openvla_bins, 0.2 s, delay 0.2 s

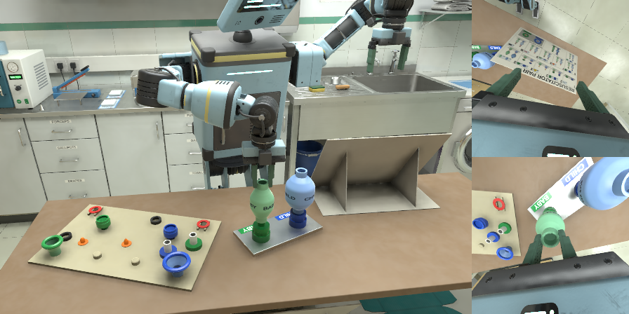R 75 72 983, 1 90 44, 100 -5 6, 32. L 491 -295 1145, 1 90 44, 95 -14 27, 110. Base. Camera 700, -1 -90 -43

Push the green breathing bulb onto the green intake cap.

128 131 129 128 128 128 0 128 128 128 128 128 128 255 128 128 128
